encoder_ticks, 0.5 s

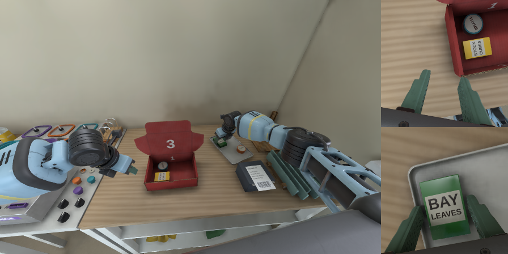R joints 82 31 -87 49 81 -60 4, 647 -316 890, 27 7 -96, 26 -97 0, 61. L joints 82 47 -76 121 66 -83 44, 435 160 1020, 30 -16 -94, -47 -88 0, 40. Torso joints 510. Base. Camera 108 -17 1449, 78 -15 -61, -19 -98 0
2984,2401,1060,2607,2975,1365,2092,61,2979,2580,1181,3424,2803,1108,2551,40,510,0,0,2048

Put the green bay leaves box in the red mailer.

2985,2401,1060,2607,2975,1364,2092,54,2979,2580,1181,3424,2803,1108,2551,40,510,0,0,2048
